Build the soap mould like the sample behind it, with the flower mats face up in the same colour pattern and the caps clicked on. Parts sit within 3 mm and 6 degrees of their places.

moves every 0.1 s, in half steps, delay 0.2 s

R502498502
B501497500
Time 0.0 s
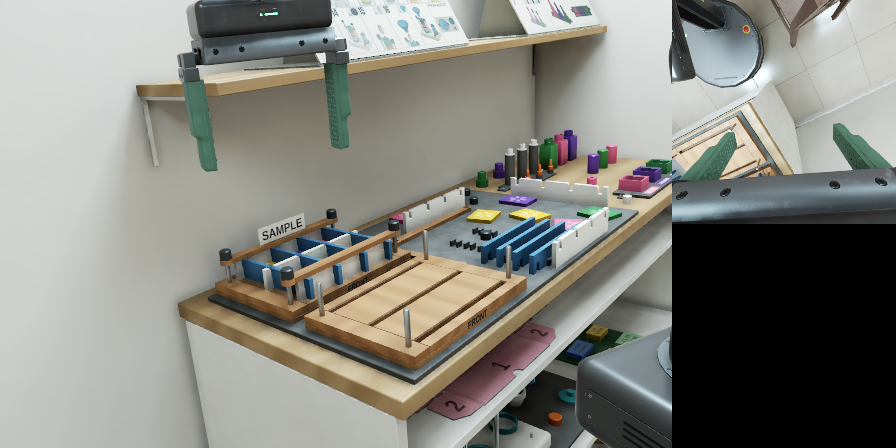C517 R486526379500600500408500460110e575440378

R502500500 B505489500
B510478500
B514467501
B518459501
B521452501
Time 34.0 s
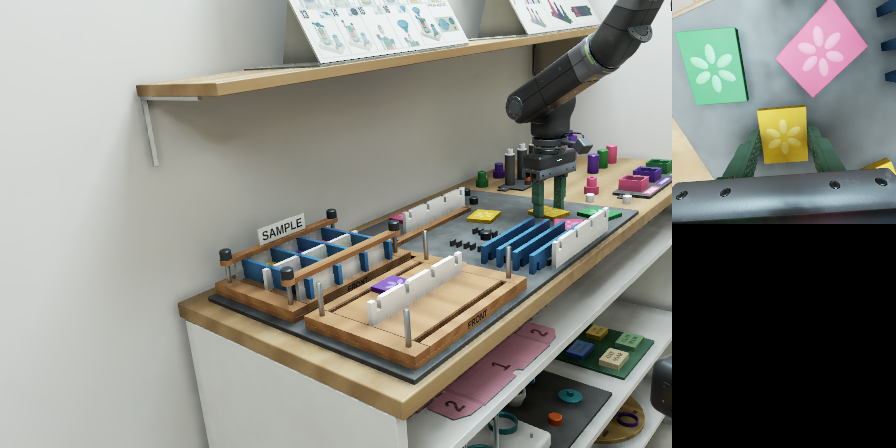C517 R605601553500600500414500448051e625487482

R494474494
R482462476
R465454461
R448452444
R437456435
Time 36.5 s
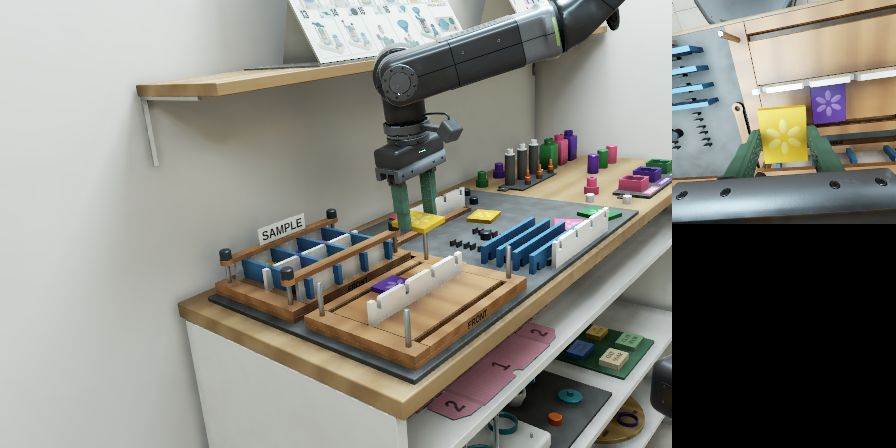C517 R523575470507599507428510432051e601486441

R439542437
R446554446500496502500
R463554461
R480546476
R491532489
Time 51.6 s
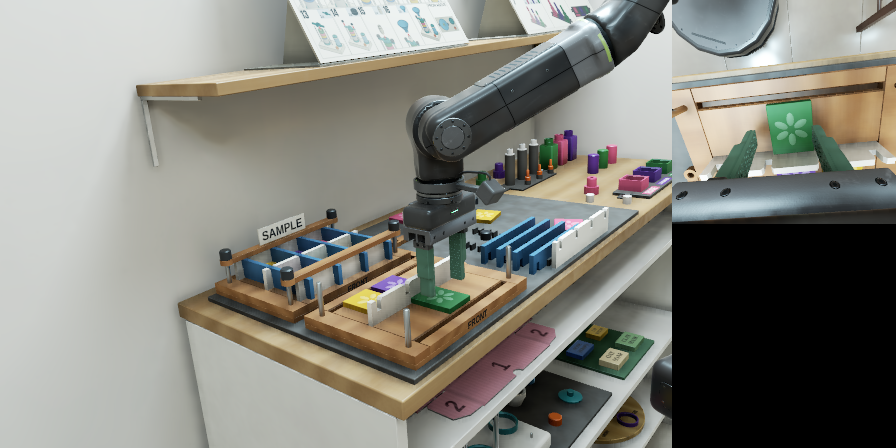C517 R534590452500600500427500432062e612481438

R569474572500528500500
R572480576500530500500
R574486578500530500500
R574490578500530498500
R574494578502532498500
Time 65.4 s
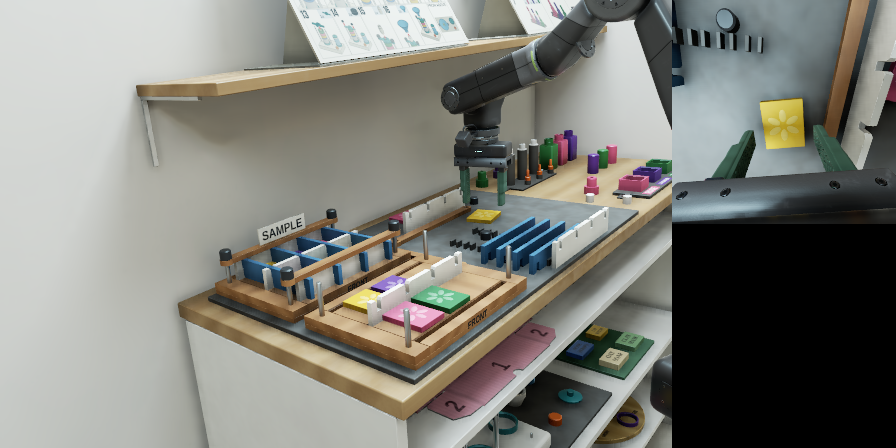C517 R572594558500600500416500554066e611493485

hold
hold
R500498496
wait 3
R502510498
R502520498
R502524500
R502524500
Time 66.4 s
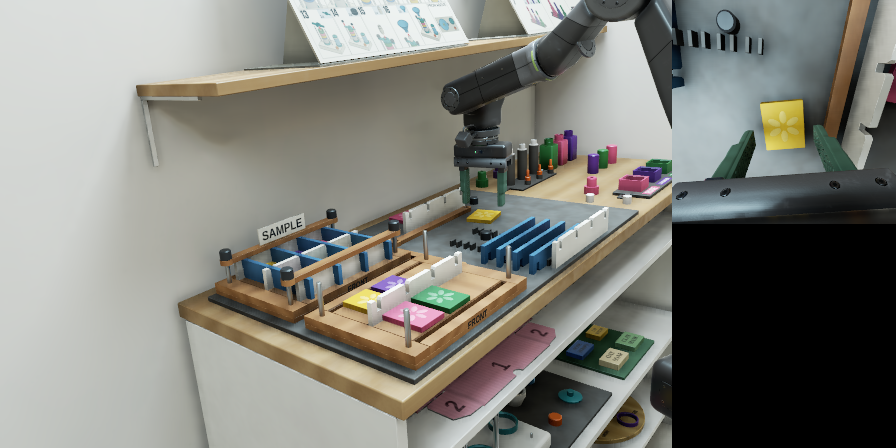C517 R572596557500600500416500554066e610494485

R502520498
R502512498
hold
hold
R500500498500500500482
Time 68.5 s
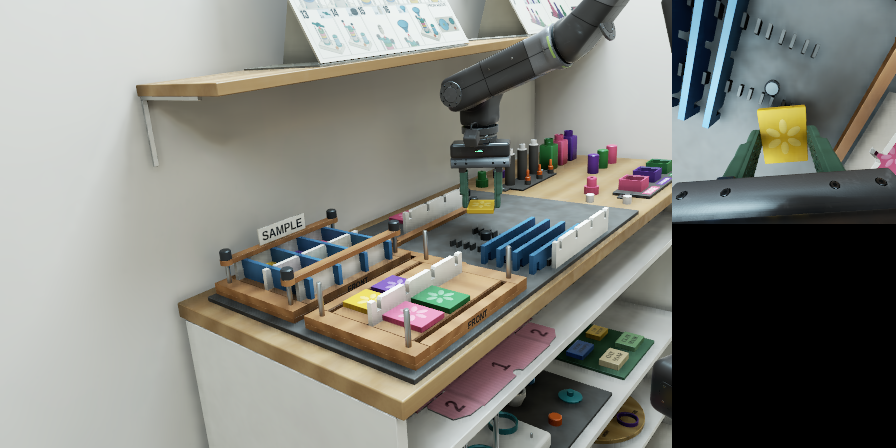C517 R565588532500600500403500524051e614485468

R470470401496464504500
R472472399496464504500
R472474399496464506500
R472476401498464506500
R473480404498464506500
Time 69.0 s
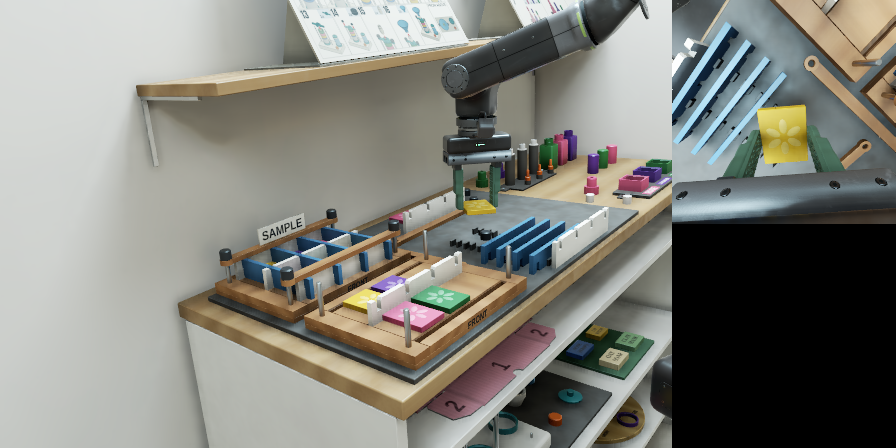C517 R556580504497600497401496489051e621480453

R473482406498464506500
R475486410498464506500
R475492412498464504500
R477498416498464504500
R480508422500464504500
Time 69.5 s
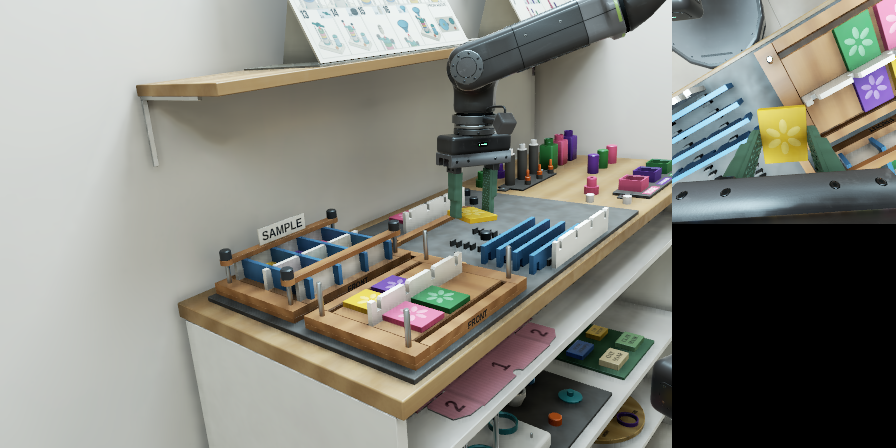C517 R548576479494600494411492456051e626477444

R483522430502468504500
R484532443502472502500
R489536457500476502500
R494538471500482502500
R499540484500490502500
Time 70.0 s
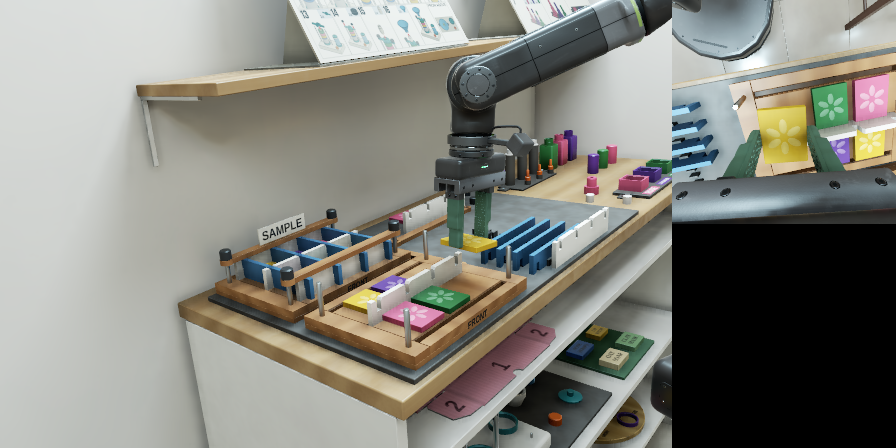C517 R543583461493600493428491432051e624478440

R500540494
R500530498
R502520500
hold
hold
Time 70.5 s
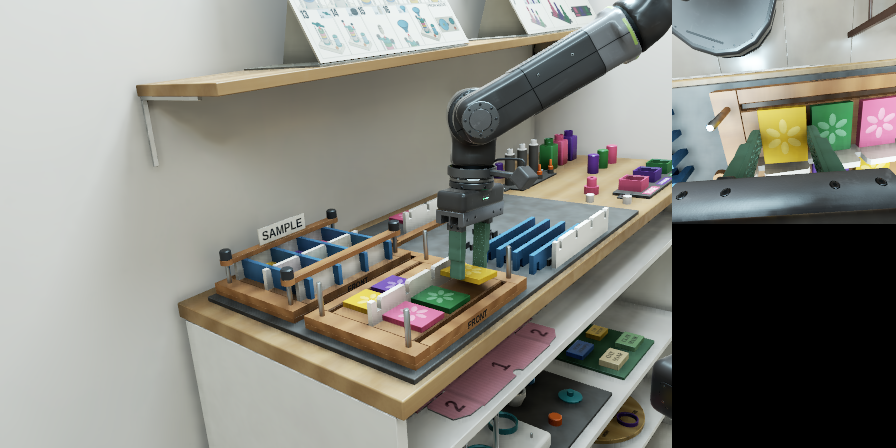C517 R543592458493600493431490428051e619479440

hold
hold
hold
R502498502
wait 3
R498504504
R496508506
R495508508
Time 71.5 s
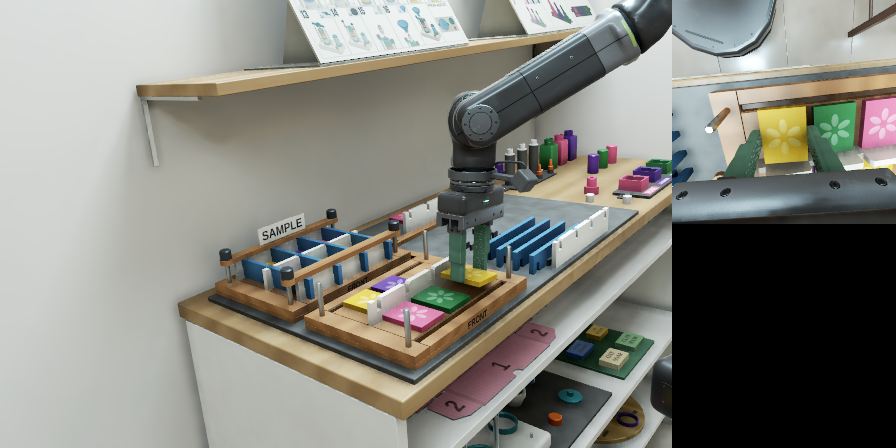C517 R543592459493599493431490428051e618479440

R498508506
R500508504
R502506502
R502502500
hold
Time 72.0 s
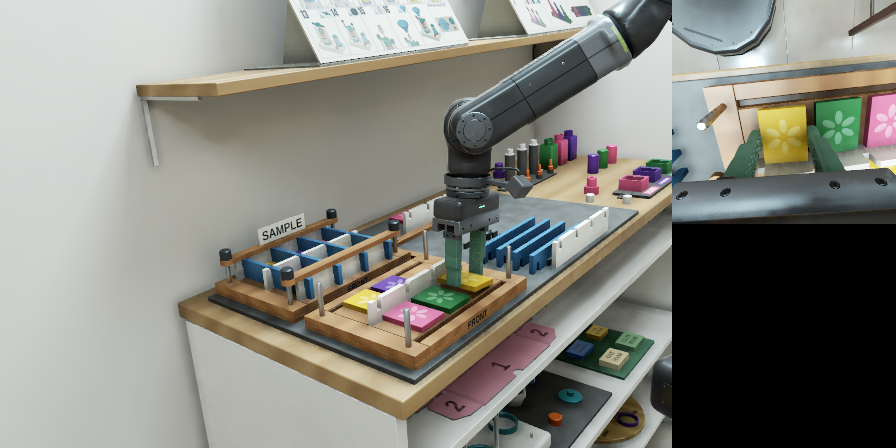C517 R542595460493599493431490428051e616480441

hold
R502498500500500500511
hold
hold
hold
hold
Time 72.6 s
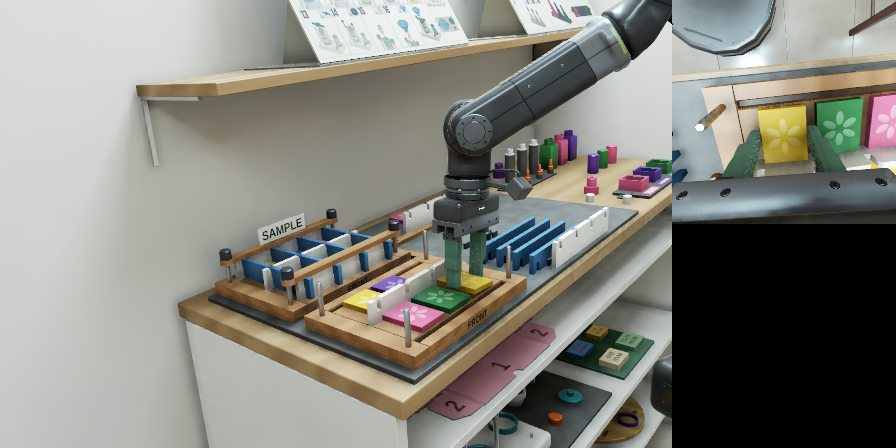C517 R542595460493600493431490428062e616480441

R504488502500498500500
R506478504500496500500
R517470511500490502500
R530464520502482502470
R544456530502474502500
R551452536502468502500
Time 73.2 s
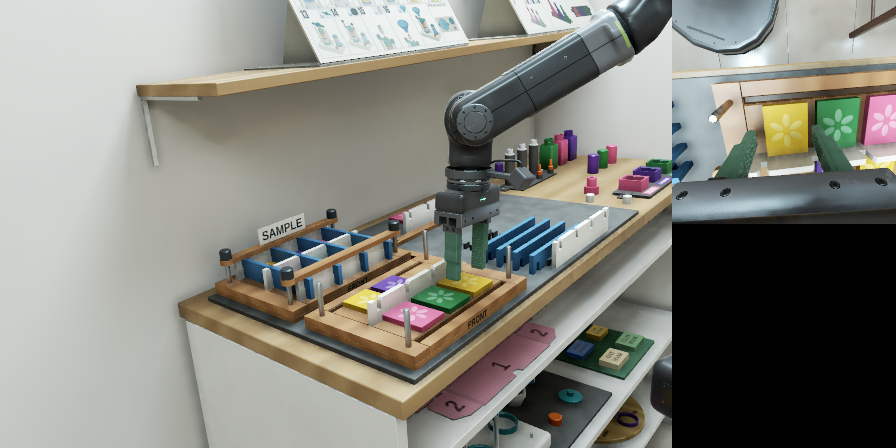C517 R544590462493599493435490424062e622478441

R555458540504464502500
R557468543504464500500
R559478543504464500500
R559484543504464500500
R559490541506464498500
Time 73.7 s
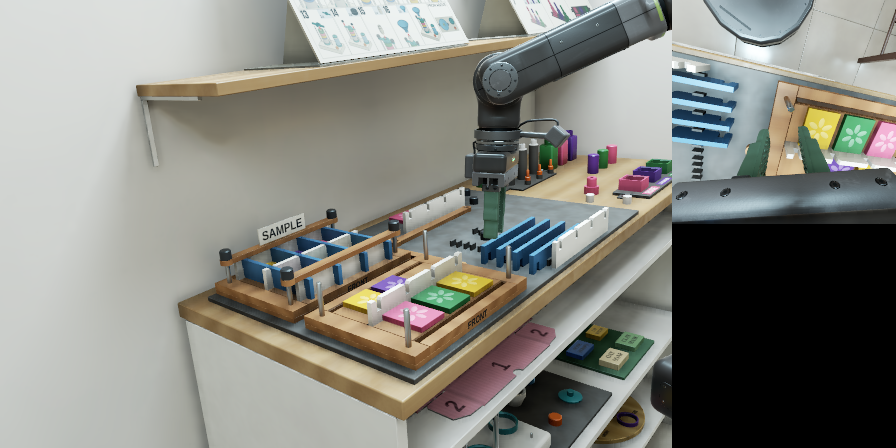C517 R558579473493600493463491408032e636476441

R557496543506464498500
R557498543506464498500
R557500543506464496500
R557504543506464496500
R557508543504464496500
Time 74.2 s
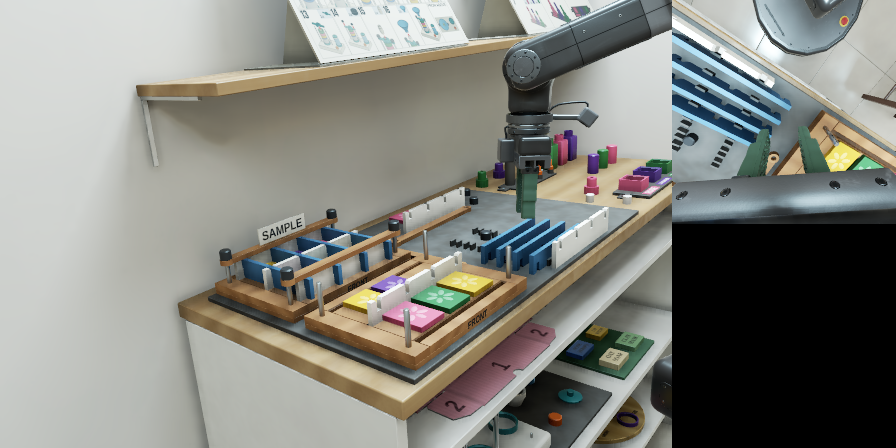C517 R574578484496600496497496400032e644475440

R559508543504462498500
R559508541504462498500
R557510541504464496500
R555512542504464496500
R557512543502464498500
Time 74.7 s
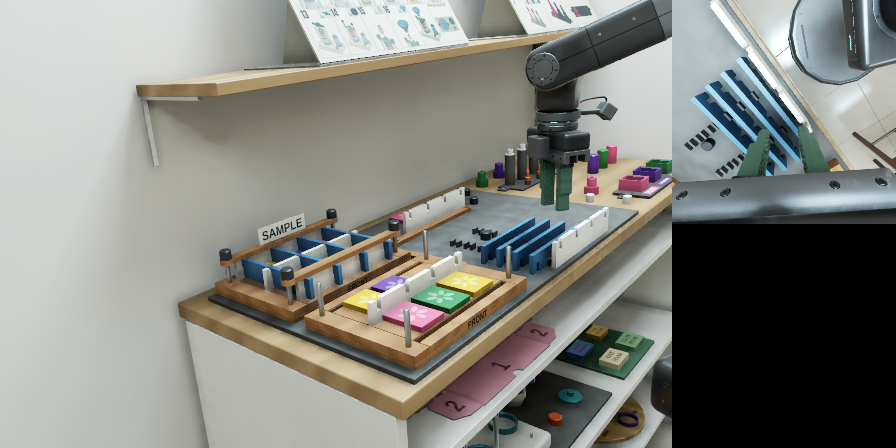C517 R590580496499600498532499405032e647475439

R557512541502464500500
R553514538502464500500
R547512536502468498500
R540510529500476498500
R530506520500482500500
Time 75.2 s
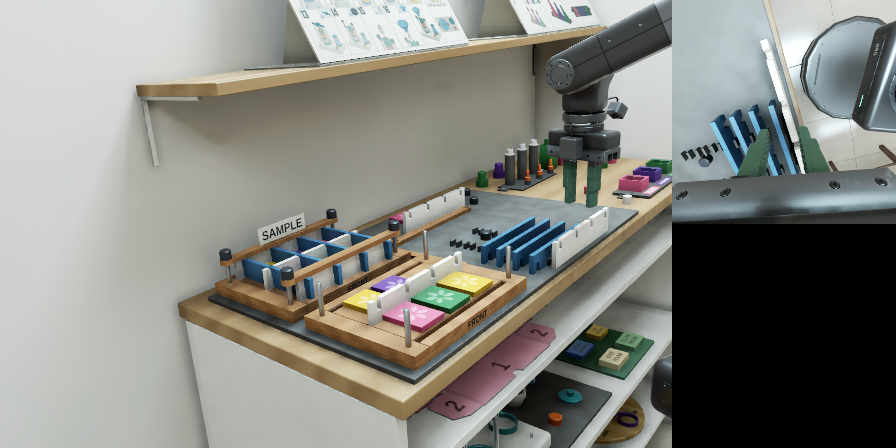C517 R605583507499600500562500421032e646475441

R519504512500488500500
R509502507500492498500
hold
hold
hold
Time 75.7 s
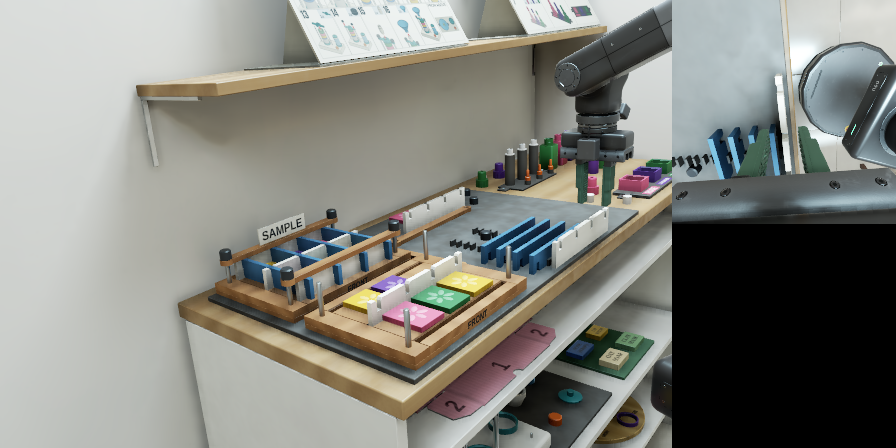C517 R611585512500600499572499431032e645475443

hold
hold
R500500498
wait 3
R500510500
R500520498
R500530498
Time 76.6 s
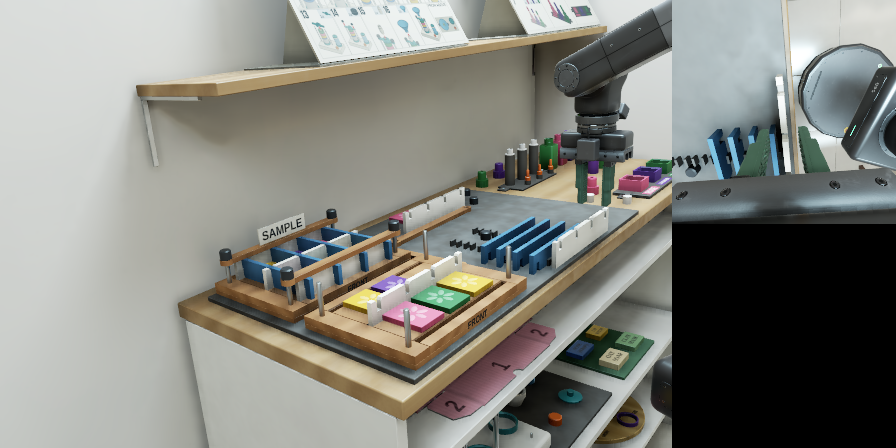C517 R611586511500600500572500430032e644475443

R500536498
R500534500
R500526500
R500518500
R500512498
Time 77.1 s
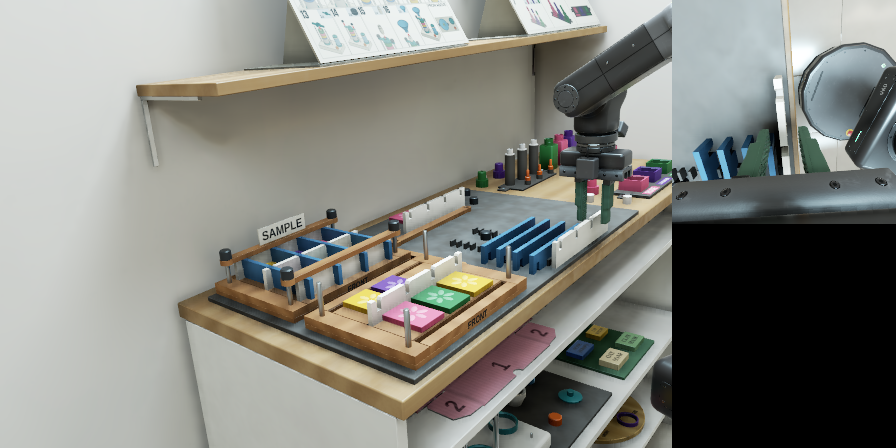C517 R611594511500600500572499430032e641476448

hold
R502500500
R502500500502500500468
hold
hold
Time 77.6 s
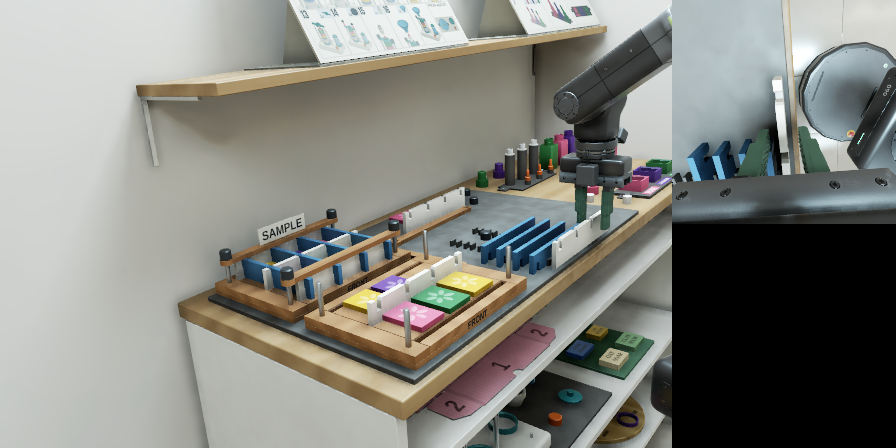C517 R611596511500600500572500430032e640476449

R500498500
hold
hold
R500498500
R500486500
R498472498
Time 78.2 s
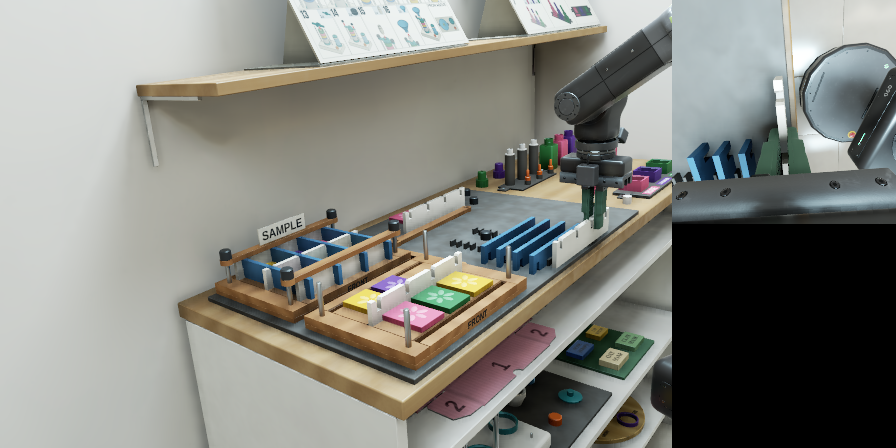C517 R611596511500600500572500430007e640476448

R493460491
R481450480
R467440465
R452436452
R440440443498500502500
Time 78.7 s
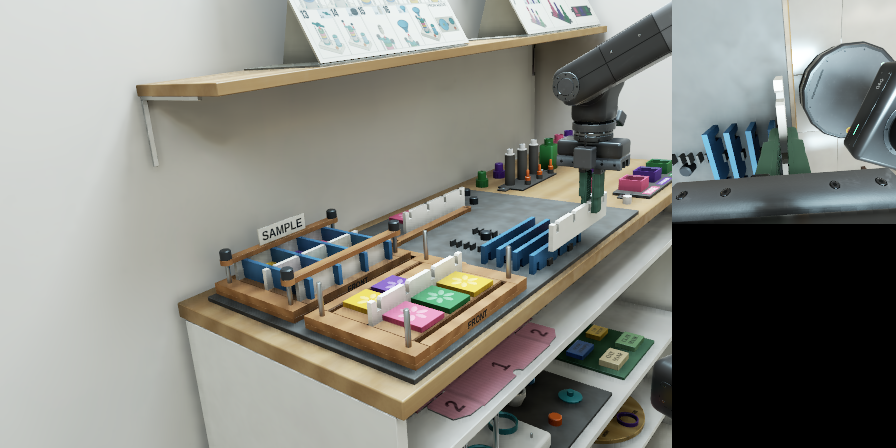C517 R607584507501600501572500430007e646475440

R435448439
R433458435
R429466430
R425474430
R425482428
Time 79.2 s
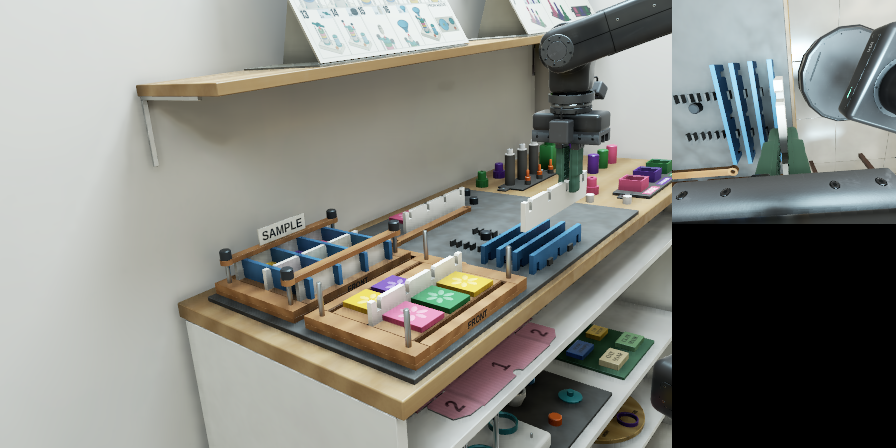C517 R589571490500600501572500430007e654475435

R425488428
R425494428
R423500428
R423504428
R423510428
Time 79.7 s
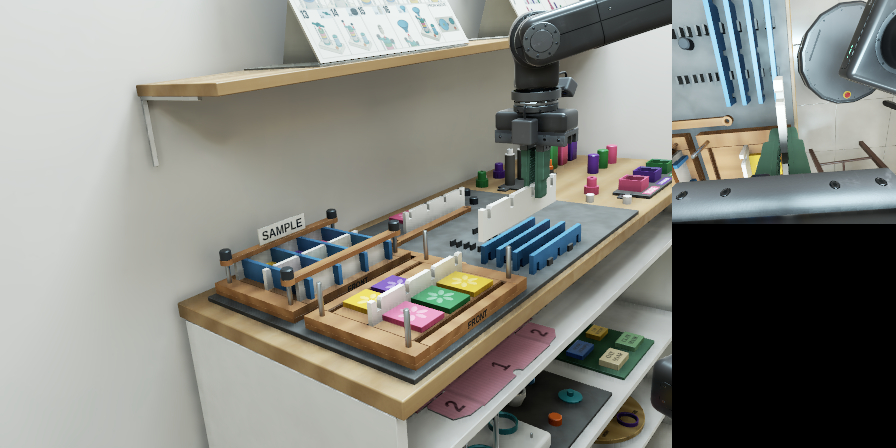C517 R568568470500600501572500430007e648475438

R425518430
R433530437
R444540445
R463546463
R481550480
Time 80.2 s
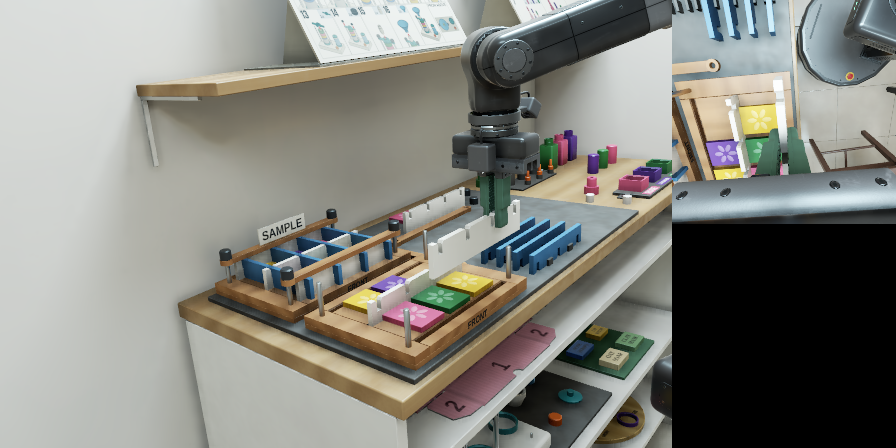C517 R549574452500600500572500430007e632476437

R492552493
R498552500
R502538502
R502520502
R502508500
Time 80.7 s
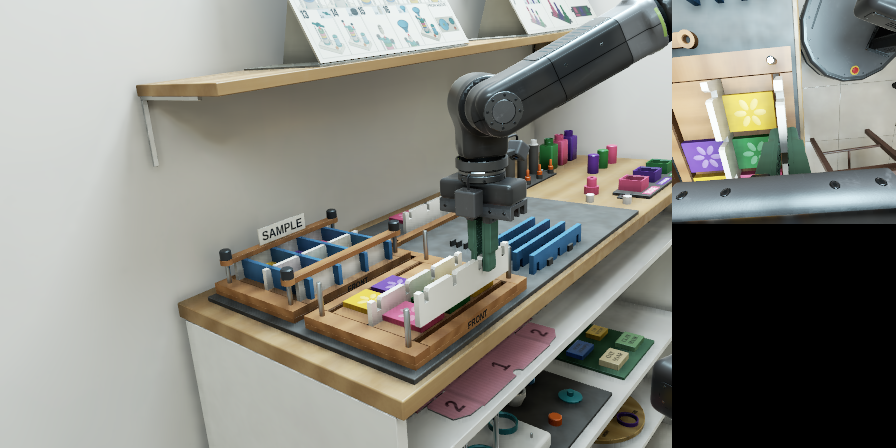C517 R546587449500600500572500430007e623478436

R502502500
hold
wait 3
R504498502
hold
hold
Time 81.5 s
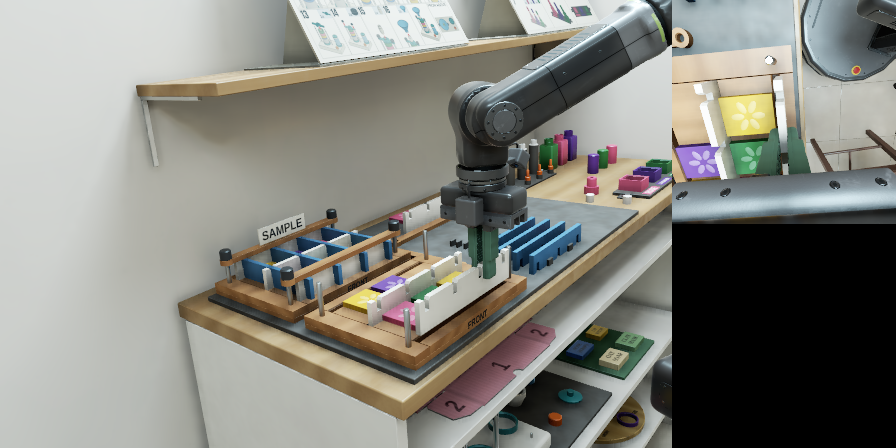C517 R547588449500600500572500430007e623478436

hold
R500502502
R498504504
R496504506
R498506504500498500500
R500508502
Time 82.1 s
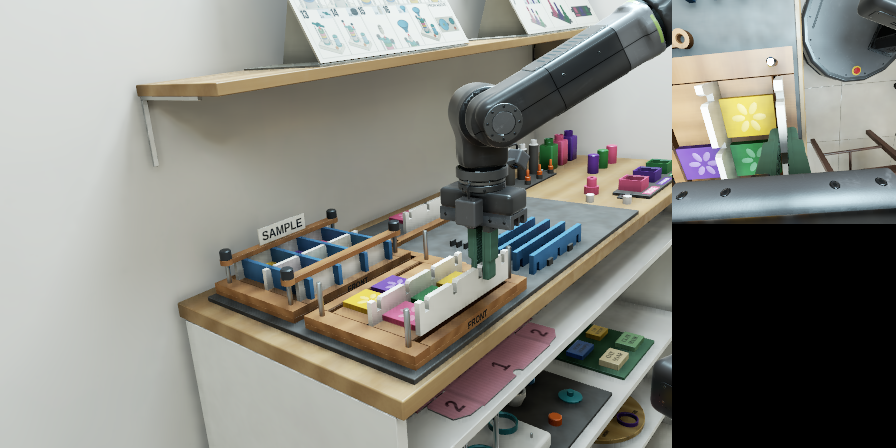C517 R546589450500600500572500430007e621478437

R502508500
R502508500
R502510500
R502512500
R502512500
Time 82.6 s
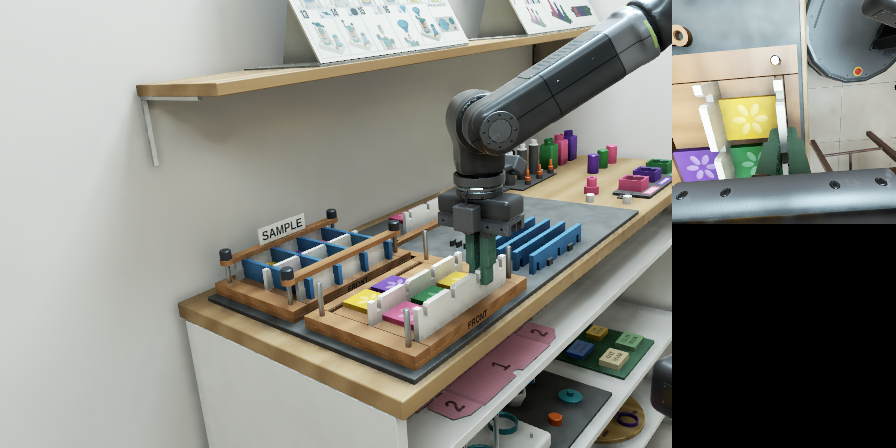C517 R546592450500600500572500431007e619479437

hold
hold
R502500500
hold
R502500500500500500517
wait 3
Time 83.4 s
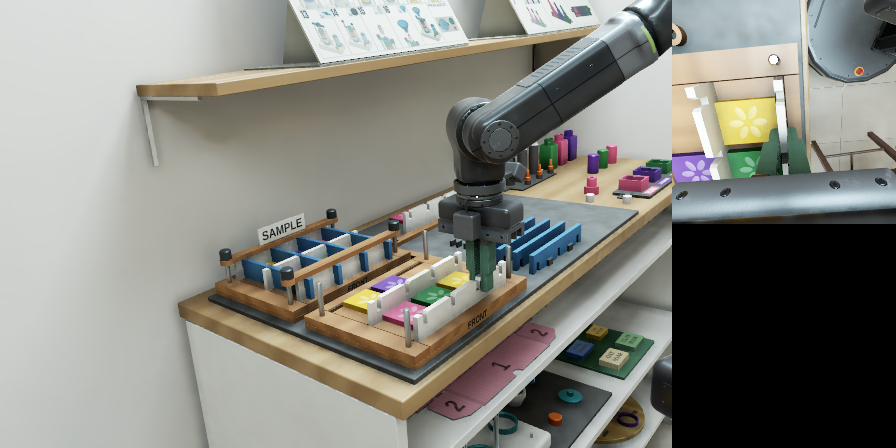C517 R546594450500600500572500431007e618479436

hold
hold
R502496502
R502486502
R502472504
R501460514
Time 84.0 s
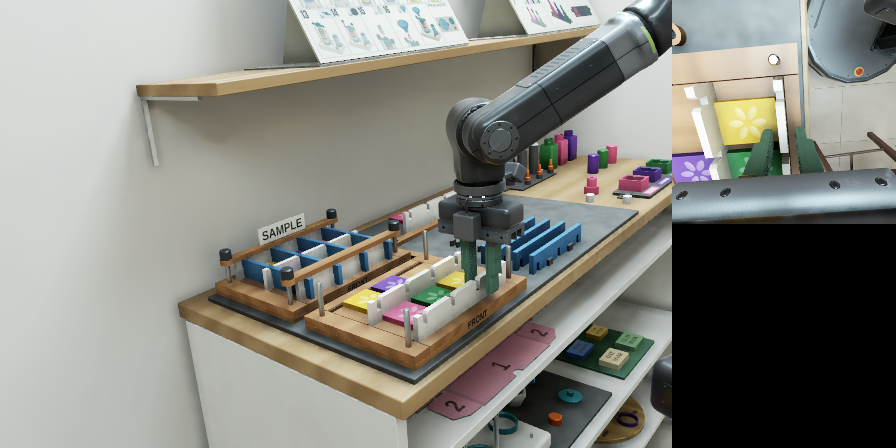C517 R546593450500600500572500431024e619479436

R498456530500500500537
R495456558500502500500
R491458584
R490468600500502500500
R490480606500502500500
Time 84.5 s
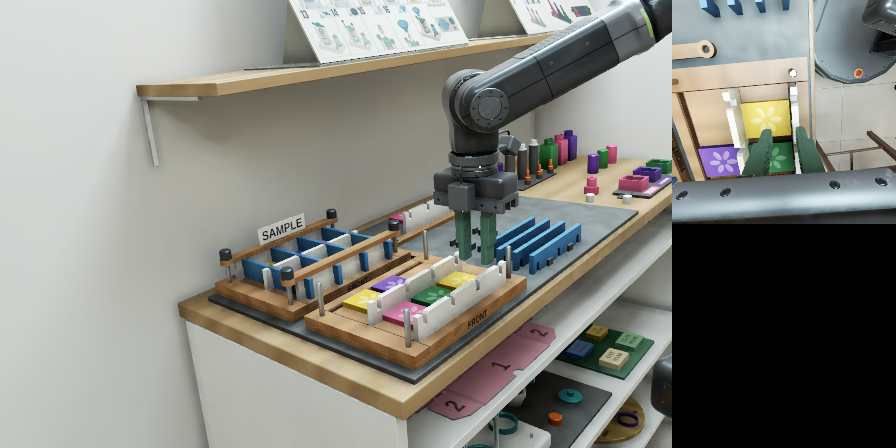C517 R545582460500600500572500430047e622478440

R490490606500502500500
R490500606500504500500
R490508608
R490516606502502500500
R490524604
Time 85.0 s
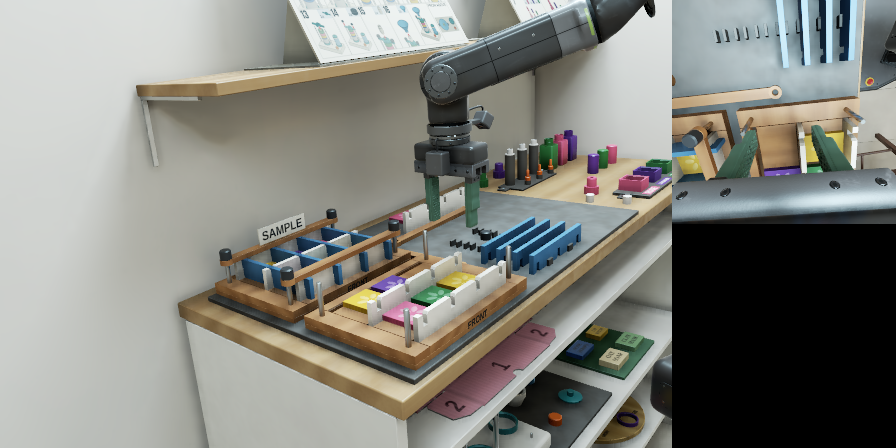C517 R541579489500600499570499428061e613482450

R490526604502502500500
R490526604502504502500
R492522604
R492514604502502500500
R490510604500502500500
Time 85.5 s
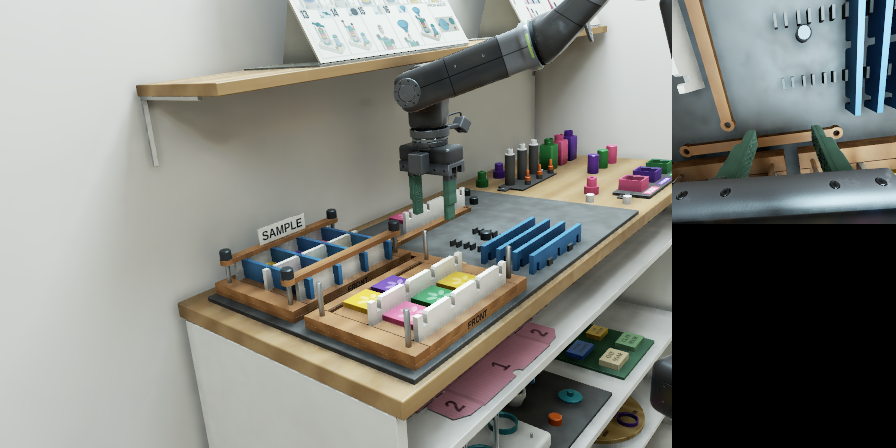C517 R538586518500600500568500427061e601490465

R490510606500504500500
R490510606
R490504604502502500500
R492498602502502500500
R493496592
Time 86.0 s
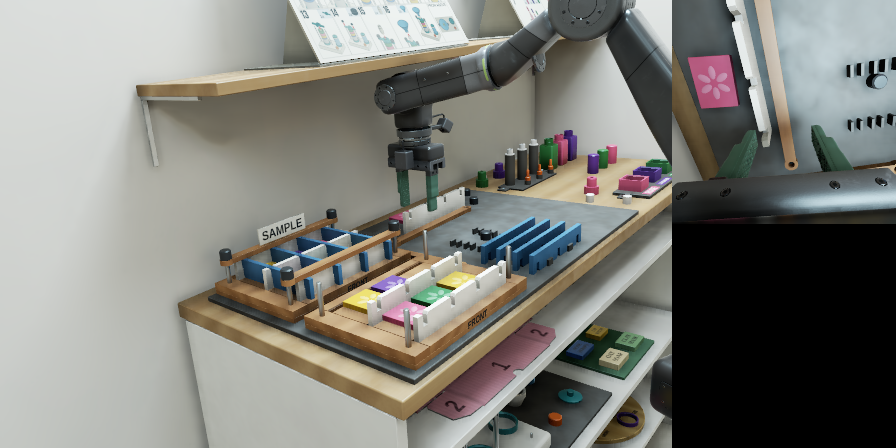C517 R535589548501600499567499425061e592503484

R494502574502502502500
R496514548
R498522526
R499522508
R502516500
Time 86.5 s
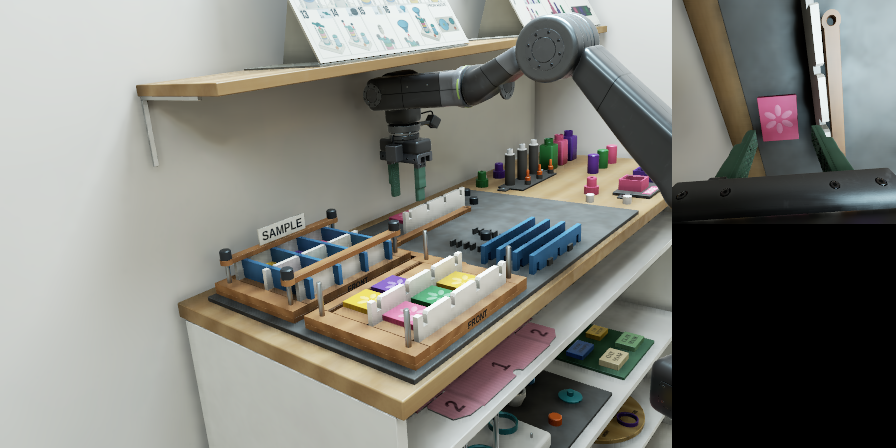C517 R532591568500600500565500424061e587516495

R502508498
hold
hold
hold
hold
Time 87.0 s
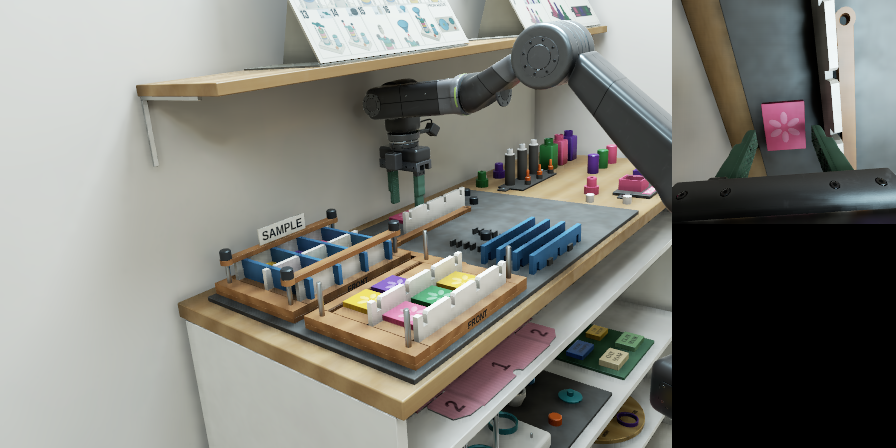C517 R532594569500600500565500424061e587516496

hold
R502498498
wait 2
R502506498
R502518496
R502524496
R502524498
R502518500500502500500
R502512500
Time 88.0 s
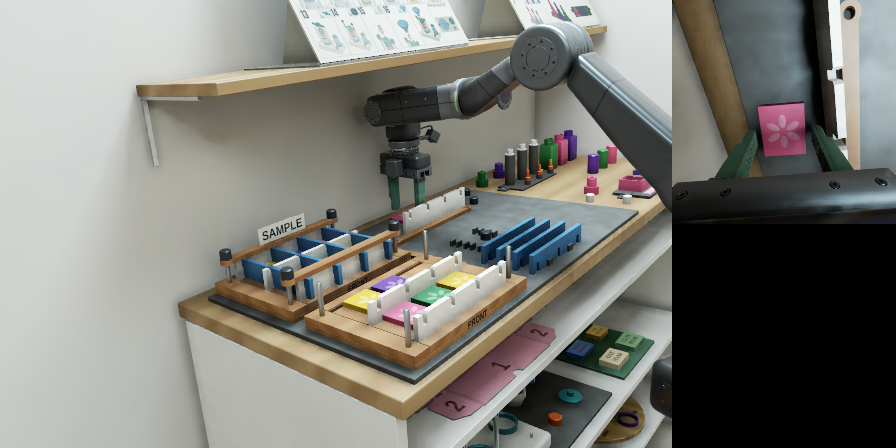C517 R532599568500600500565500424061e586517496

R502504498500500500500
hold
hold
R502498500500500500487
hold
hold
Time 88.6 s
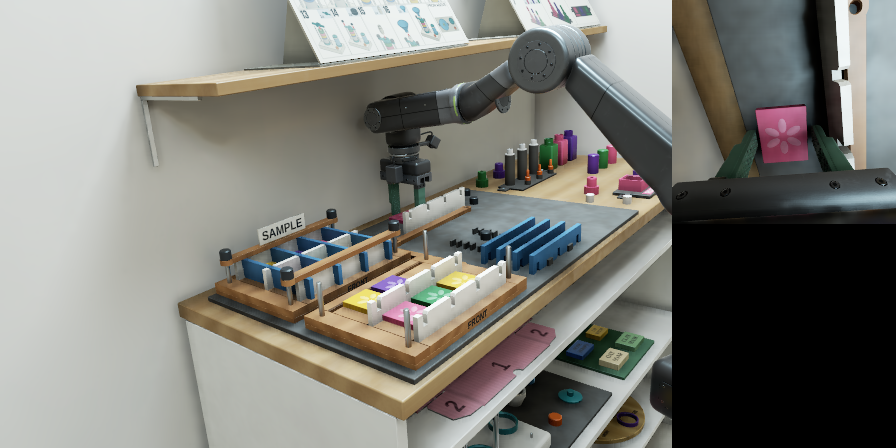C517 R532601568500600500565500424061e585518496

hold
R502496498
R502484498
R502468498500500500496
R502450496
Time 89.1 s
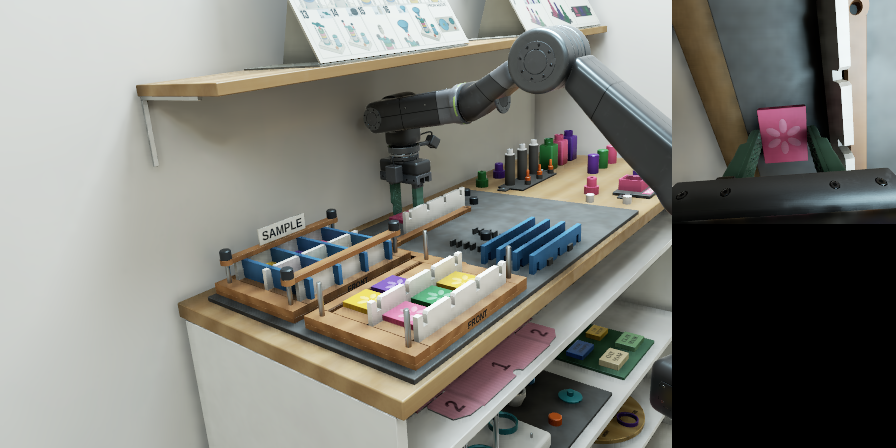C517 R532600568500600500565500424051e586518496

R501440492500502502500
R498450478500508500500
R495466461500512500500
R494484443500518500500
R498498430500524500500
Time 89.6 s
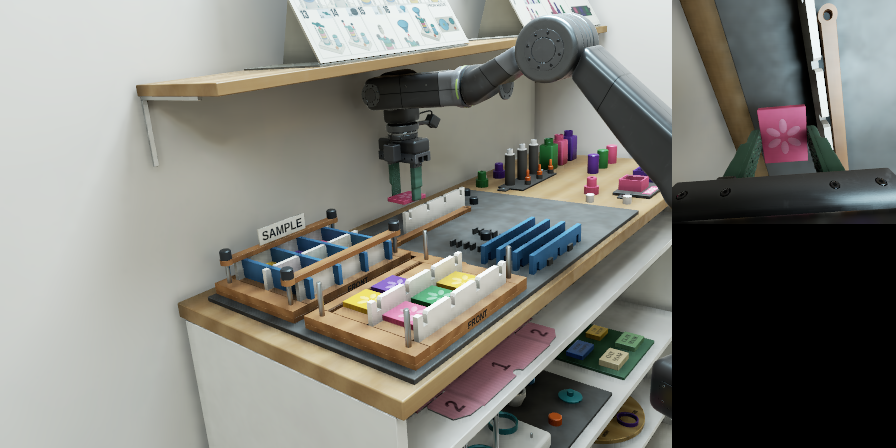C517 R531588563500600500561500421050e588512492

R503502410500530500500
R512498397498534500500
R520494393498536502500
R524494396498538502500
R528490398496538502500
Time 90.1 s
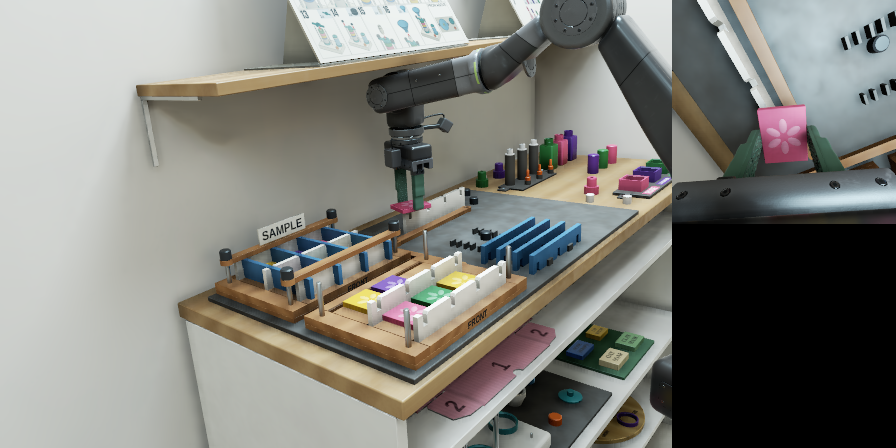C517 R533588539500600500535500406050e594498476

R532486402496536502500
R533476406496536502500
R533468410494536504500
R529460414494536504500
R525456418494536502500
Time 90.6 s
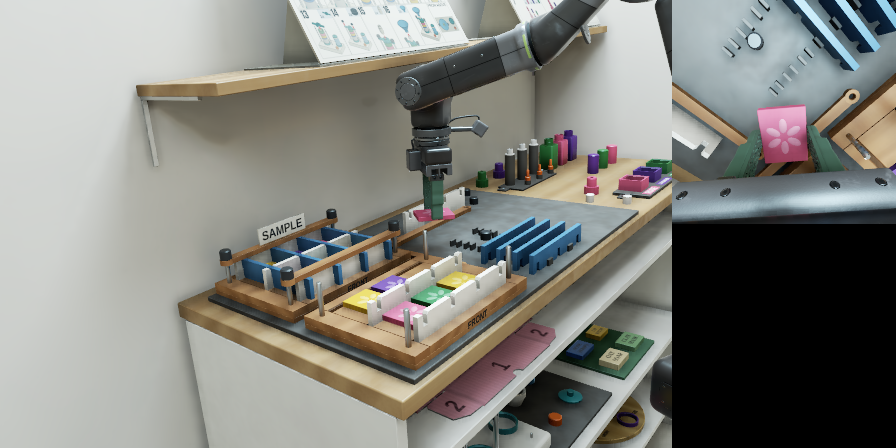C517 R541583512497600497500497400050e608485460

R518460421494538502500
R510468425494538502500
R500478430494536500500
R487486437494536500500
R473498442494536500500
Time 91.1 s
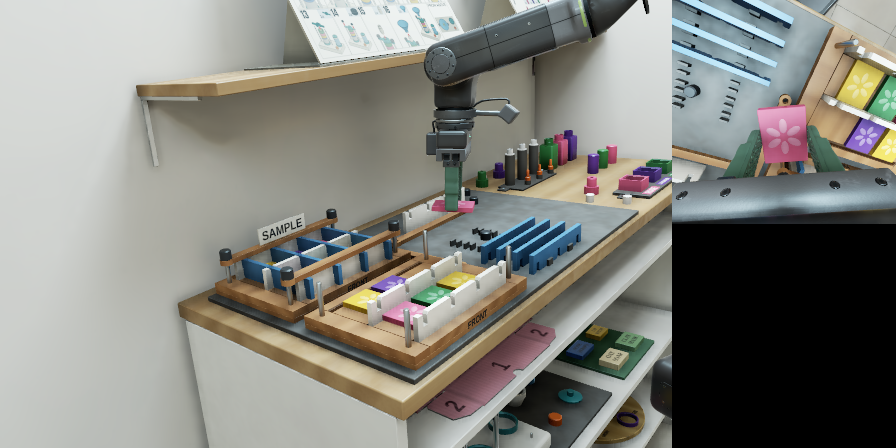C517 R544574490494600494465492407050e620479449

R462508447496536498500
R449524456496534498500
R445536466498530500500
R450542478498522500500
R461544485498514500500
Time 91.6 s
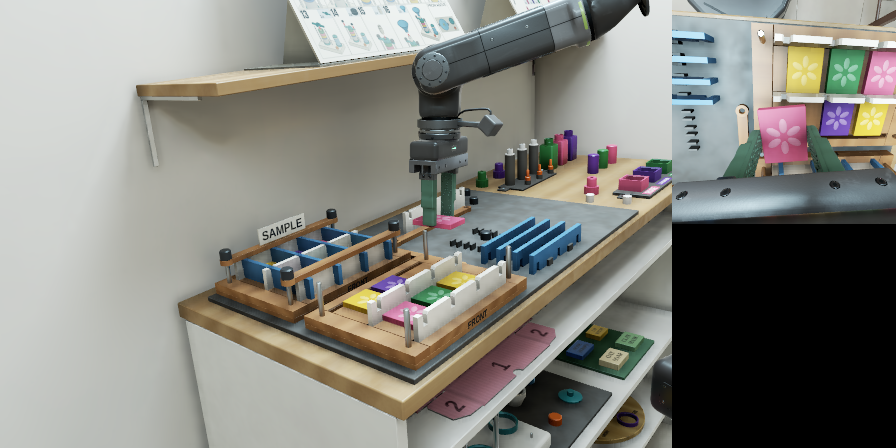C517 R532578477493600493436490423050e613481446

R481548492498508500500
R494548498
R500536500
R502522500
hold
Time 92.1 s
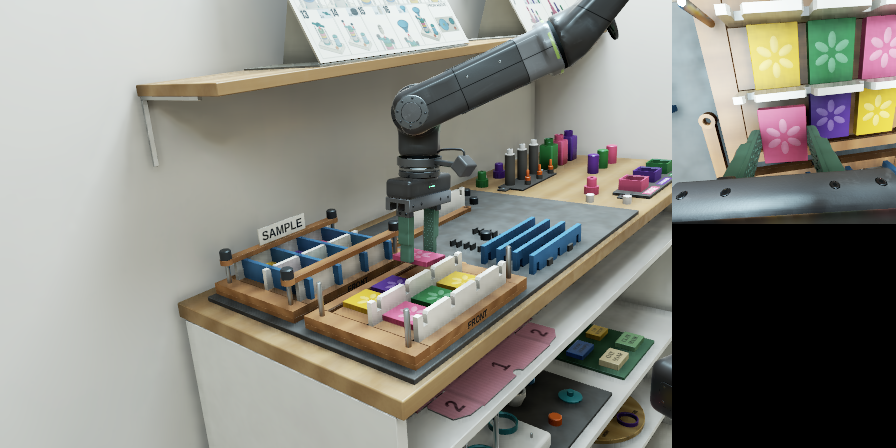C517 R526591475493599492431490428050e603485447

hold
R502498500
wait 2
R504502496
R508506495
R508508495
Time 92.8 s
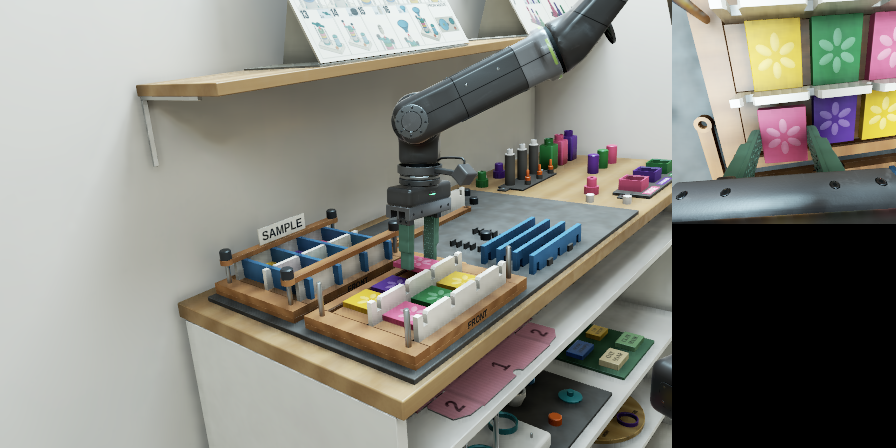C517 R526592475493599492431490428050e603486447

R508508495
R506506496
R502504498
hold
R502500500
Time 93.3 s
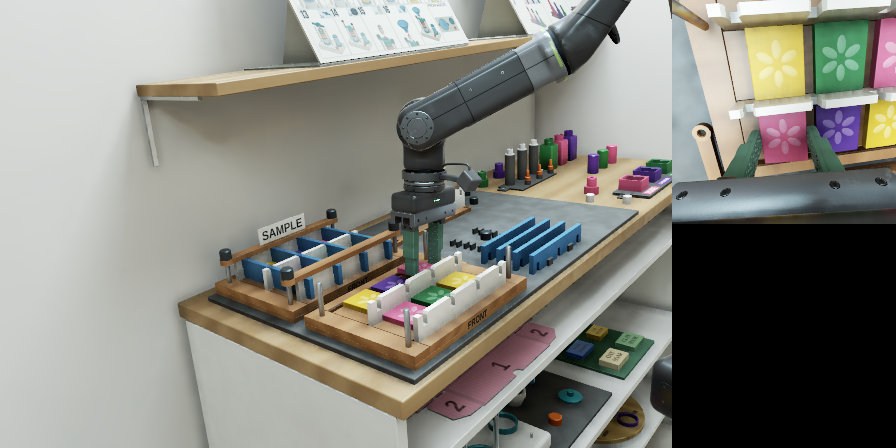C517 R528595473493599492431490428050e603485447

hold
hold
R502498500502502500511
hold
R502498500500500500500
hold
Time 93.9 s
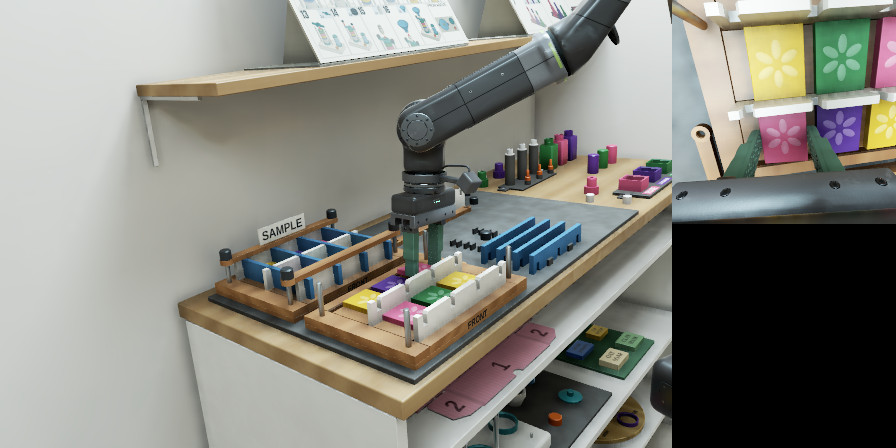C517 R528595473493600493431490429050e603485447

R502498500
R504490500
R506480504500504500500
R511470513498512500500
R518466522498518500470
